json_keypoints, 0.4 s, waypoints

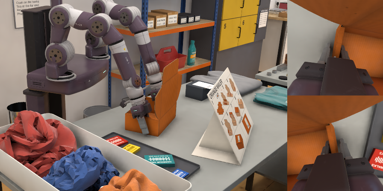R 451 -141 23, 35 -3 -94, -8 -100 0, 32. L 463 93 22, 33 -3 -94, -8 -100 0, 32. Base. Camera 894 -1572 731, -29 89 -34, 95 32 3
{"right": {"points": [409.0, -138.2, 135.5, 452.9, -115.7, 23.1, 448.9, -167.2, 23.1]}, "left": {"points": [423.5, 96.5, 135.1, 461.1, 67.0, 22.0, 465.3, 119.0, 21.8]}, "base": [0.0, 0.0, 0.000]}

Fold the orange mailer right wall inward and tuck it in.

{"right": {"points": [408.9, -137.5, 140.2, 452.9, -115.4, 27.8, 448.8, -166.8, 27.9]}, "left": {"points": [424.1, 96.7, 140.0, 461.8, 67.3, 26.9, 465.9, 119.2, 26.7]}}
